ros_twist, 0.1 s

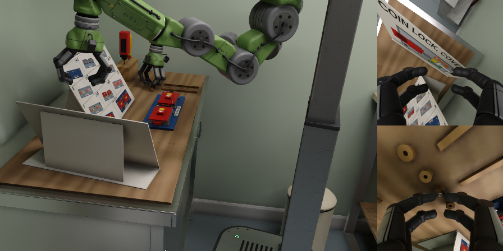R 628 -159 28, 7 19 -98, -93 37 0, 13, tips 18 -14 131, 18 15 131, -18 14 131, -18 -14 131. L 522 559 265, 11 9 -99, 75 65 14, 45, tips 18 31 131, 18 -30 131, -18 -30 131, -18 29 130. Base. Camera -54 1448 621, 26 -87 -41, -95 -32 6

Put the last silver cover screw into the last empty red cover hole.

right_twist: {linear: {x: 0.000, y: 0.000, z: 0.000}, angular: {x: 0.00, y: 0.00, z: 0.00}}
right_gripper: {position: 0.002}
right_thumb: {thumb_x: 0.000, thumb_y: 0.030, thumb_z: 0.000}
right_index: {index_x: 0.000, index_y: -0.031, index_z: 0.000}
right_middle: {middle_x: 0.000, middle_y: -0.025, middle_z: -0.001}
right_ring: {ring_x: 0.000, ring_y: 0.026, ring_z: -0.001}
left_twist: {linear: {x: 0.000, y: 0.000, z: 0.000}, angular: {x: 0.00, y: 0.00, z: 0.00}}
left_gripper: {position: 0.045}
left_thumb: {thumb_x: 0.000, thumb_y: 0.000, thumb_z: 0.000}
left_index: {index_x: 0.000, index_y: 0.000, index_z: 0.000}
left_middle: {middle_x: 0.000, middle_y: 0.000, middle_z: 0.000}
left_ring: {ring_x: 0.000, ring_y: 0.000, ring_z: 0.000}
cmd_vel: {linear: {x: 0.000, y: 0.000}, angular: {z: 0.00}}
